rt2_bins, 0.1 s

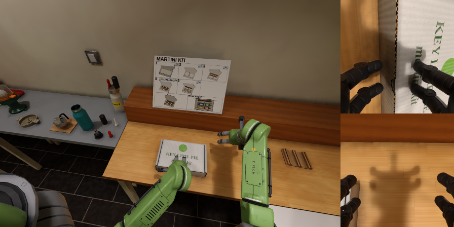R 570 -232 1014, 49 -3 -87, 2 -100 5, 112, tips 18 -64 147, 18 64 147, -18 64 147, -18 -64 147. L 429 15 907, 50 0 -86, 86 1 50, 41, tips 18 29 146, 18 -28 146, -18 -28 146, -18 28 146. Base. Camera 110 12 1632, 69 11 -72, 15 -99 0

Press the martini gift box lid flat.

0 128 127 128 128 128 128 29 128 128 128 128 128 128 128 128 128 128 128 128 128 128 128 128 128 128 163 128 128 128 128 127 128 128 127 128 128 129 128 128 128 128
